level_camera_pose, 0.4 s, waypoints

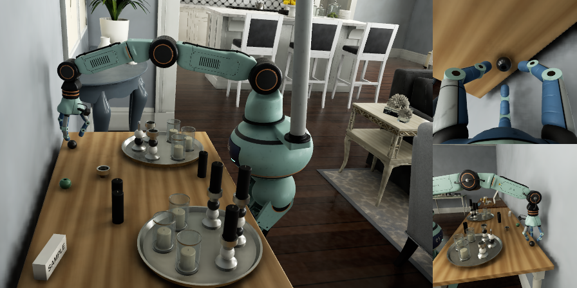R -511 589 1374, -4 100 0, -88 -4 -46, 54, tips 0 -35 146, 30 17 147, -30 17 146. Base. Camera 650, 4 39 92, 100 -9 0
R372647594496600500412496454054t500500500i500500500m500500500 B500500500

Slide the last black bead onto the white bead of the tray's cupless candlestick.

R372653594494600500412495453053
